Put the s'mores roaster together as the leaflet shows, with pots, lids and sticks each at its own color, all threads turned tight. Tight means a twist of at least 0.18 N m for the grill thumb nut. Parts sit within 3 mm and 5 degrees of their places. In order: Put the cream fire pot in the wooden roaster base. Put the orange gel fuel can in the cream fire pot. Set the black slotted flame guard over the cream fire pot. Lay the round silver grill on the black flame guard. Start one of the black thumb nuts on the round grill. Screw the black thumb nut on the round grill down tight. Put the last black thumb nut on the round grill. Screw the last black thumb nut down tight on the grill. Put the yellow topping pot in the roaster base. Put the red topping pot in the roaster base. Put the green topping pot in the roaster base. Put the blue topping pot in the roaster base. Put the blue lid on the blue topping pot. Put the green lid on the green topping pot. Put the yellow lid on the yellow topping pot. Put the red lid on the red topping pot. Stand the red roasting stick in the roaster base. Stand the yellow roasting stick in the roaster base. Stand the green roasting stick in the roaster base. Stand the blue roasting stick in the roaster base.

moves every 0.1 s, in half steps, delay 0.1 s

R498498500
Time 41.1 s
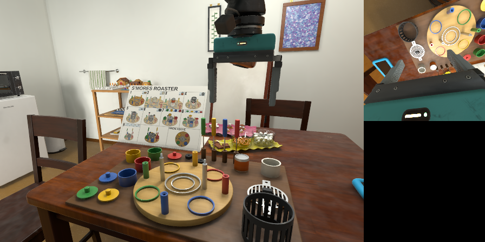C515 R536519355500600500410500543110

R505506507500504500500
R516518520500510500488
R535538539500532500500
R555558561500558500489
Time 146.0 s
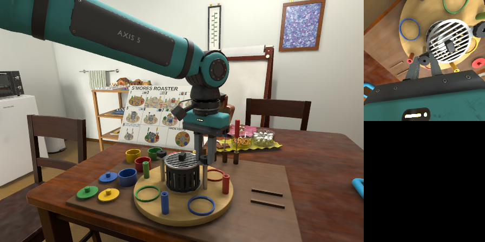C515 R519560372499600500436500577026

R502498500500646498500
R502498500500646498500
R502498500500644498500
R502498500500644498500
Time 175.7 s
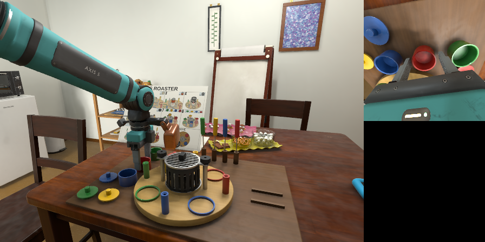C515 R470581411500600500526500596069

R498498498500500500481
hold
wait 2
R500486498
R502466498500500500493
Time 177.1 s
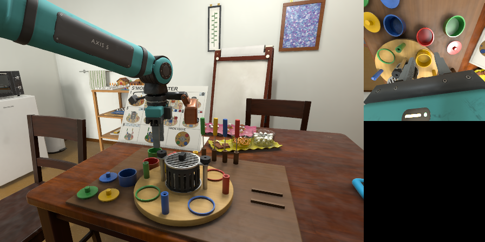C515 R488559404499600501510500600049

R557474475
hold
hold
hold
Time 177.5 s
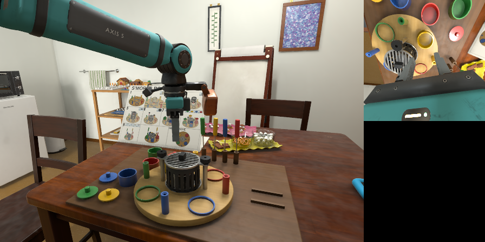C515 R500553399500600500499500600049

R496498500
R479506506500506500500
R458514516500512500515
R429530530500528500500
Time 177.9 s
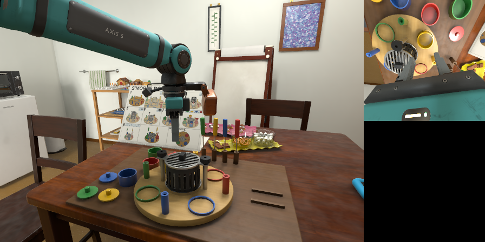C515 R498554400500600500501500600057

R406546539500544500512
R396564543502556500500
R400578539502558500500
R425578529502544500500
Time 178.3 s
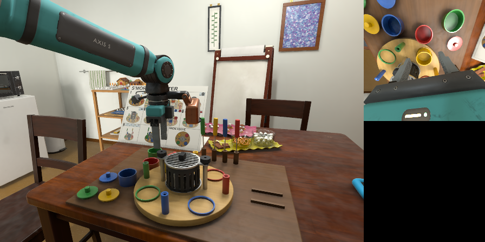C515 R483563406500600500527500596069

R452566518500530500500
R477542508
hold
R498506500
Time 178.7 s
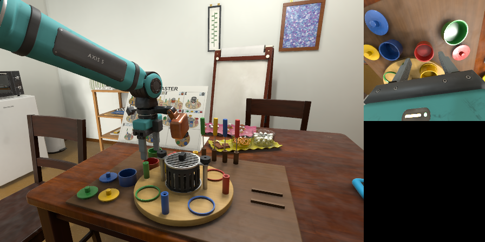C515 R477572409500600500539500592069

hold
hold
R498498498
R498506498
R498522498
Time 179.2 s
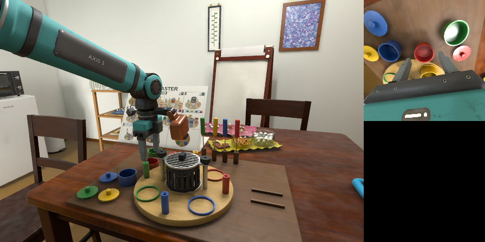C515 R477572409500600500540500592069

R498540498
R498550500
R498544500
R498530498
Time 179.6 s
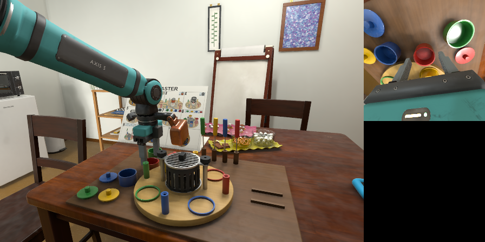C515 R477577409500600500540500592069

hold
hold
hold
R500498500500500500481
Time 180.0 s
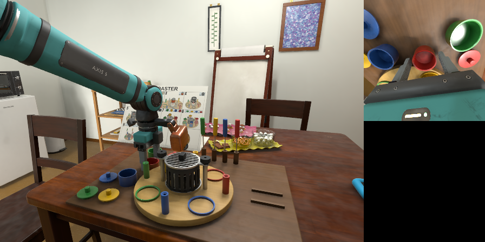C515 R477581409500600500540500592069

hold
hold
hold
R498494498
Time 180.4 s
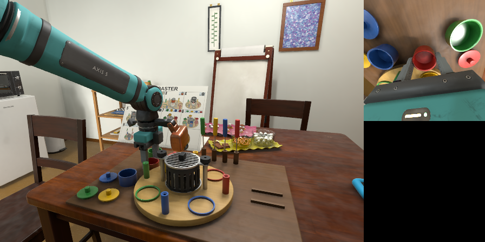C515 R477582409500600500540500592055

R498478498500500500493
R500454498
R504422496500496500504
R513396493500492500500
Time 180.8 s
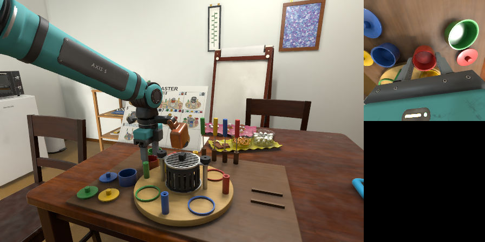C515 R477576409500600500539500592055

R534384485500482500500
R559386475500474500500
R586404464500466500500
R605424455500462500500
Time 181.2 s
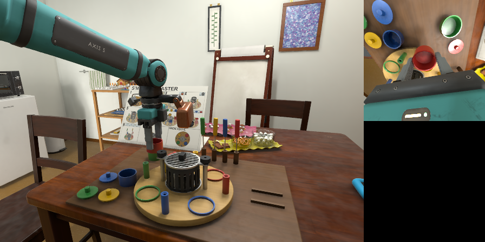C515 R485558406500600500528500596055

R617442451500458500500
R623458449500456500500
R629474448500454498500
R630490446500456498500
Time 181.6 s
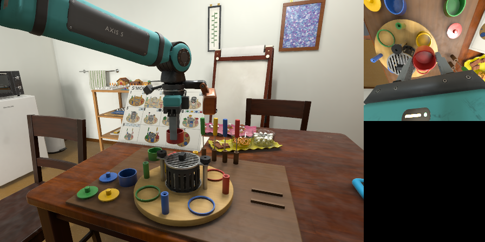C515 R501551399499600500507500600055

R625518447500456498500
R615544450500460498500
R592578460500462498500
R565598470500468498500
